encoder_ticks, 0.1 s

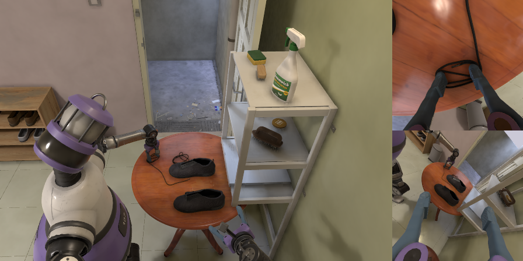R joints 60 30 -34 81 -68 89 -80, 535 -112 448, -16 89 -43, 87 33 36, 100. L joints -18 40 25 80 -136 82 102, 269 630 17, 0 0 -100, -78 -62 0, 46. Torso joints 260. Camera 347 -615 1322, 11 74 -66, 99 -14 2
2726,2390,1657,2971,1279,3057,1142,100,1847,2505,2337,2960,496,2985,3214,46,260

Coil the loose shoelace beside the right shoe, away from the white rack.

2727,2390,1657,2971,1279,3057,1142,100,1810,2556,2289,2969,560,2942,2962,46,260
